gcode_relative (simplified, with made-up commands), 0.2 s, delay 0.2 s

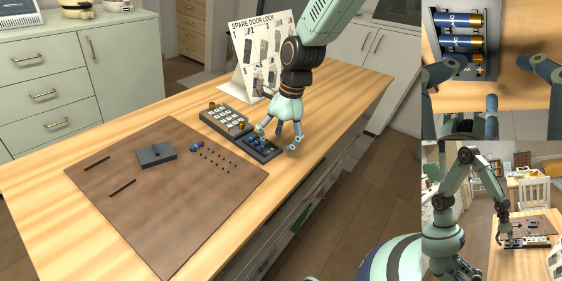R 373 -172 39, 1 1 -100, -56 -83 -1, 67, tips 0 -41 146, 36 21 146, -36 21 147. Base. Camera 144 361 467, 52 -57 -63, -71 -70 4

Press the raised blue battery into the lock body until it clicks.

G91 G1 X-0.8 Y0.3 Z6.9 A0.0 B0.0 C0.0 S67.0
